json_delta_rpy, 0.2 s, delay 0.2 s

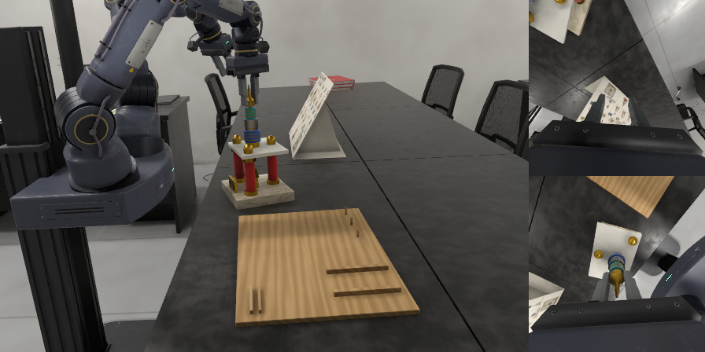R 405 90 278, 0 0 -100, -79 -61 0, 25. L 333 319 335, 30 33 -90, -74 67 0, 42. Base. Camera 472 -1220 483, -3 95 -31, 100 1 -6

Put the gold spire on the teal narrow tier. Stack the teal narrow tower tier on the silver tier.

{"right": {"position": {"x": 0.7, "y": -0.5, "z": 0.8}, "rotation": {"roll": 0.0, "pitch": -0.1, "yaw": -21.4}, "grip": 0.13}}
